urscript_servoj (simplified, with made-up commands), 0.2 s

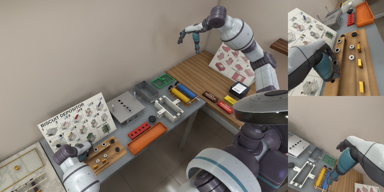R joints 92 64 -46 112 -107 98 -140, 623 -356 1397, 0 0 -100, 100 0 0, 119, tips 21 -14 152, 30 130 154, 6 130 155. L joints 31 40 -5 84 72 -83 -59, 658 429 883, 0 0 -100, -50 87 0, 11, tips 24 -37 133, 26 -82 135, 9 -54 93. Torso joints 554. Base. Camera 27 564 2052, 50 -47 -73, -66 -75 4
right: servoj([1.6058, 1.1131, -0.8009, 1.9551, -1.8600, 1.7184, -2.4518])
right: rq_move(0)
right: set_thumb([0.021, -0.014, 0.152])
right: set_index([0.030, 0.130, 0.154])
right: set_middle([0.006, 0.130, 0.155])
left: servoj([0.5447, 0.6967, -0.0920, 1.4587, 1.2561, -1.4517, -1.0226])
left: rq_move(232)
left: set_thumb([0.024, -0.037, 0.133])
left: set_index([0.026, -0.082, 0.135])
left: set_middle([0.009, -0.054, 0.093])
set_torso([0.554])
set_base([0.000, 0.000, 0.0000])

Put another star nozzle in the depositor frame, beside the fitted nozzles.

left: rq_move(233)
left: set_thumb([0.024, -0.038, 0.133])
left: set_index([0.026, -0.080, 0.135])
left: set_middle([0.009, -0.055, 0.092])
